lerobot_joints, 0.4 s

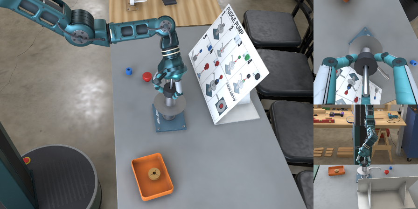R joints 13 41 53 -38 -82 -105, 586 -189 963, 1 0 -100, -6 100 0, 48, tips 0 -32 151, 28 16 151, -29 17 152. Torso joints 811. Base. Camera 231 -889 1817, 25 59 -77, 93 -37 2
{"j1.pos": 13.4, "j2.pos": 41.1, "j3.pos": 52.8, "j4.pos": -38.1, "j5.pos": -82.1, "j6.pos": -105.1, "grip.pos": 33, "thumb_x.pos": 0.0, "thumb_y.pos": -31.6, "thumb_z.pos": 151.0, "index_x.pos": 27.9, "index_y.pos": 16.1, "index_z.pos": 151.4, "middle_x.pos": -28.9, "middle_y.pos": 16.7, "middle_z.pos": 151.7, "t1.pos": 810.8, "forward.pos": 0.0, "left.pos": 0.0, "turn_left.pos": 0.0}

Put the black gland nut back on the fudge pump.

{"j1.pos": 13.1, "j2.pos": 55.3, "j3.pos": 22.7, "j4.pos": -39.1, "j5.pos": -88.0, "j6.pos": -74.2, "grip.pos": 23, "thumb_x.pos": 0.0, "thumb_y.pos": -1.8, "thumb_z.pos": 137.3, "index_x.pos": -10.1, "index_y.pos": -3.9, "index_z.pos": 127.4, "middle_x.pos": 9.7, "middle_y.pos": -5.1, "middle_z.pos": 127.3, "t1.pos": 810.5, "forward.pos": 0.0, "left.pos": 0.0, "turn_left.pos": 0.0}
